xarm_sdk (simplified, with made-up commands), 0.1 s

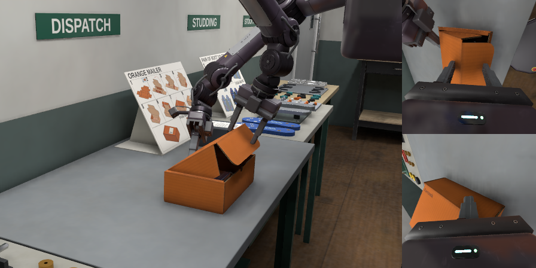R 530 -69 65, -13 66 -74, 15 -73 -67, 0. L 378 -58 160, 37 0 -93, -93 1 -37, 61. Base. Camera 21 1068 477, 38 -89 -27, -92 -40 4
right.set_servo_cartesian([530.1, -69.2, 65.1, -137.9, -0.2, 11.6])
right.set_gripper_position(0)
left.set_servo_cartesian([378.3, -58.3, 160.4, -158.4, 0.0, -90.5])
left.set_gripper_position(468)
base.move(0.0, 0.0, 0.0)

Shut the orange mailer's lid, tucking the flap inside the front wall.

right.set_servo_cartesian([529.1, -69.2, 64.7, -137.8, 0.1, 11.7])
left.set_servo_cartesian([387.3, -58.3, 150.6, -157.9, -0.1, -90.3])
left.set_gripper_position(415)
base.move(0.1, 0.0, 0.0)
